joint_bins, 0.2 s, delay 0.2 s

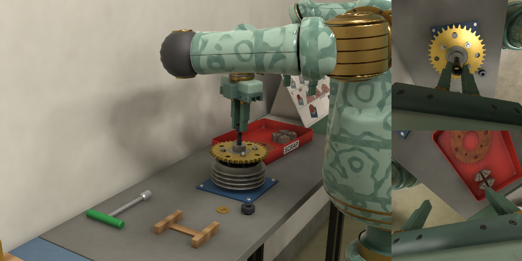R joints 88 70 -84 129 124 -111 35, 357 -295 1052, 0 0 -100, 87 -50 0, 110. L joints 89 15 -93 104 116 -106 13, 388 5 1008, 0 0 -100, -94 35 0, 20. Torso joints 388. Base. Camera -196 1081 1402, 53 -79 -32, -83 -56 0

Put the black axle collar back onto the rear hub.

128 128 128 128 128 128 128 255 125 128 128 128 125 128 128 37 128 128 128 128
